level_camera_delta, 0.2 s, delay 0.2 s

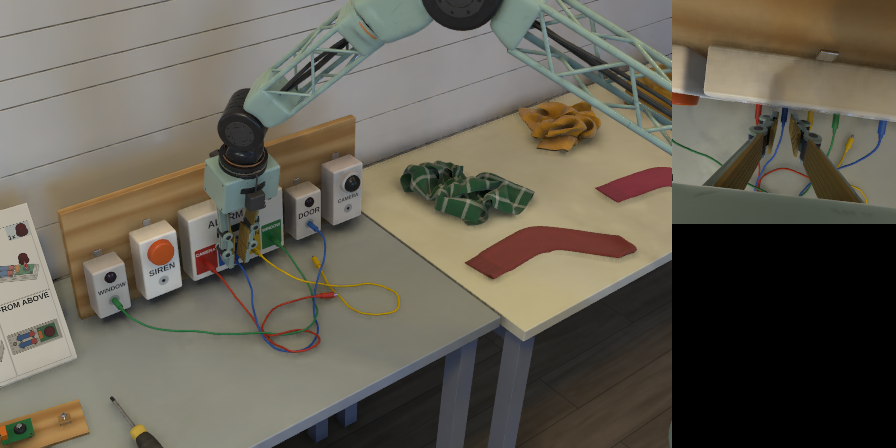R -193 1044 1436, -12 98 17, 81 0 58, 23. Camera 1127, 1 56 83, 100 -1 0

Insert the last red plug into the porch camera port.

R520472480499508499500
